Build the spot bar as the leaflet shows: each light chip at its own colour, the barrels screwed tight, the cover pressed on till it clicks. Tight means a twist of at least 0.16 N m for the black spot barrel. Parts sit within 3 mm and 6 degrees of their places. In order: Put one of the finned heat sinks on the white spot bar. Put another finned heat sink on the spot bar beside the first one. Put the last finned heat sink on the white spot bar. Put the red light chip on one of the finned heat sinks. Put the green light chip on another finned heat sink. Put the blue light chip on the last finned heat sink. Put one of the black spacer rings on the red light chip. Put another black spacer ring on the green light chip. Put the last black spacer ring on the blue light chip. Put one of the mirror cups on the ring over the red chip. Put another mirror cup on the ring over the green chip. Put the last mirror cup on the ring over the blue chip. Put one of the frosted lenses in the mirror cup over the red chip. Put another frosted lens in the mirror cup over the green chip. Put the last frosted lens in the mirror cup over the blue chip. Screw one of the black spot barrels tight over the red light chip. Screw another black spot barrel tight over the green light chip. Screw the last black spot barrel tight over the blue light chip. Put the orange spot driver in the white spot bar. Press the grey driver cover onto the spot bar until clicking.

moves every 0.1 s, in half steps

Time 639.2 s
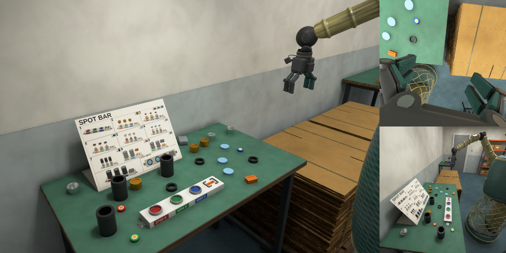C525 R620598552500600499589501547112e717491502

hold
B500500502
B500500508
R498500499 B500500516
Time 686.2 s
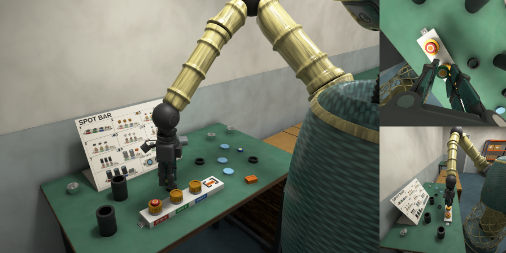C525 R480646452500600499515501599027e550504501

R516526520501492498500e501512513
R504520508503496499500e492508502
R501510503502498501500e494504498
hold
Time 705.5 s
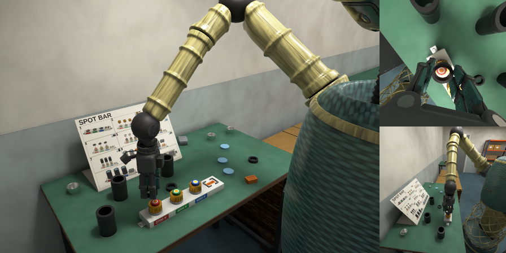C525 R465649441500600500510500599043e535507490

R507504500
R513510499
R514514497
R513518499
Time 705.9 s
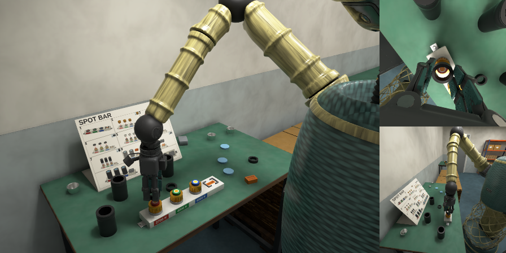C525 R467651440500600500510500599043e535507489

R507522500
R503522499
R500518500e491512503
R501516498
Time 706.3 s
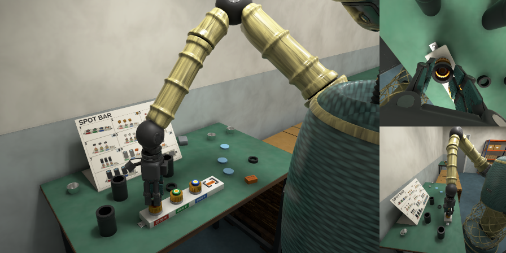C525 R468656440500600500511500599043e532509489

R501514498
R500512500
R498510499
R500510500
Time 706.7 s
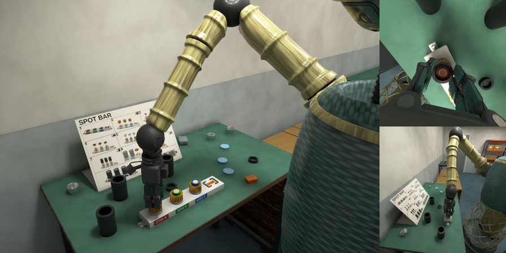C525 R468658440500600500511500599043e531511488

hold
hold
R500502500
hold
R500502500500500500515
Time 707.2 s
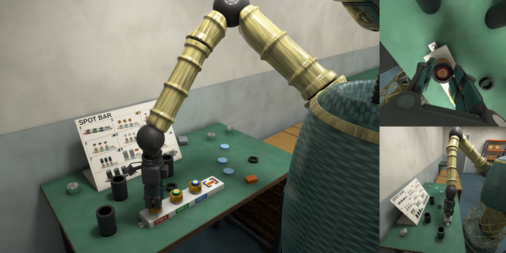C525 R468659440500600500511500599043e530511488

hold
hold
hold
R501496498500500500508
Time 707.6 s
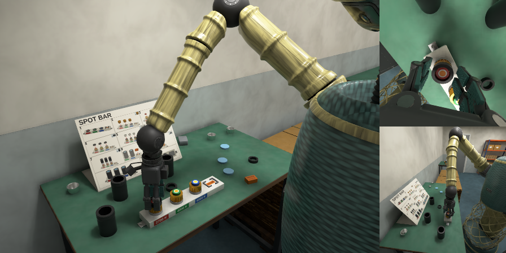C525 R468659440500600500511500599061e530511488

R500480500
R501462503
R507450519500504500500
R511448541500508500500e552478537
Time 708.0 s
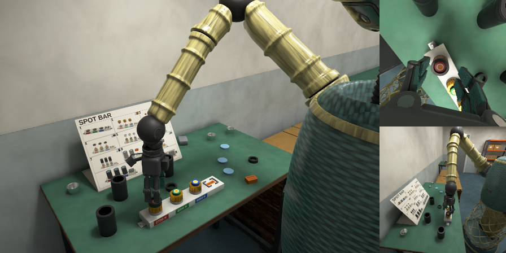C525 R469650443500600500512500599066e535507490

R517460572500510500500e562488555
R524476595500512500500e564494562
R528494603500512500500
R528508603500512500500
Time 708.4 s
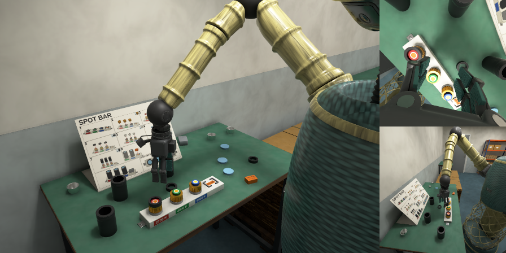C525 R475647464500600500521500598066e549505502

R525526593500510500500e536518548
R520544583501510498500e518526541
R515560560501510498500e495528523
R511564538503508499500e479528510
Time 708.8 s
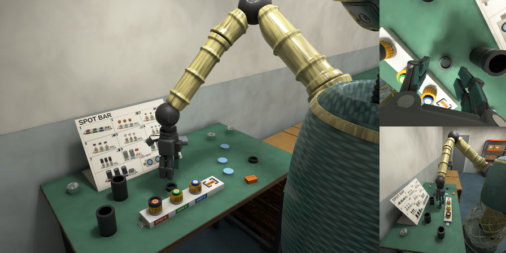C525 R479657480500600499528501596066e554511512

R505554518502506501500e476522501
R501538506500504500500e477514495
R502520501e486506496
R499506497e495500497
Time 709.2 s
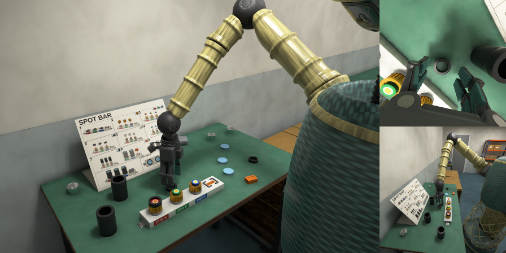C525 R479664481500600499531501595066e550515512

R499498497502500501500e498498499
Re500498500
hold
R501504498
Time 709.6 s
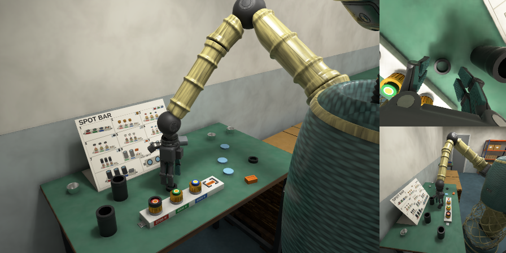C525 R479664481500600500531500595066e549514512

R501514498
R501526498
R500534500
R500536500
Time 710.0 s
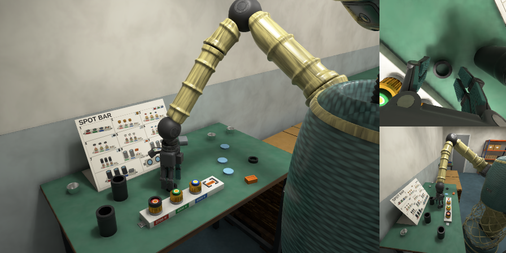C525 R479669481500600500531500595066e546517511

R501530498
R501520498
R498510499
R500502500
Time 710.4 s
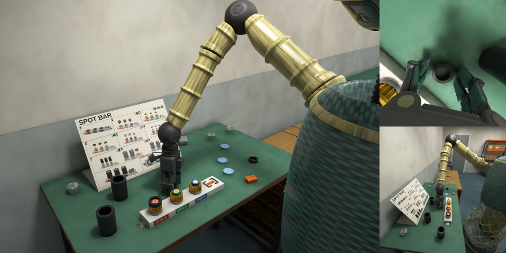C525 R479674481500600500531500595066e542519510

hold
R500498500500500500472
hold
hold
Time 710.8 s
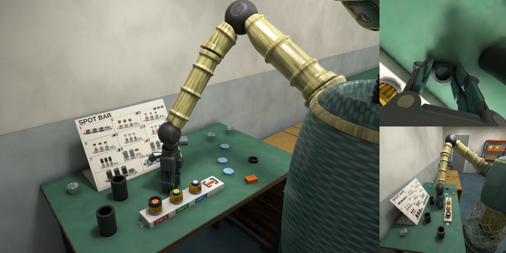C525 R479674481500600500531500595052e543519510

hold
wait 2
R500498500500500500493
R500484500500500500504e514496507
R499466497500498500500e525486509
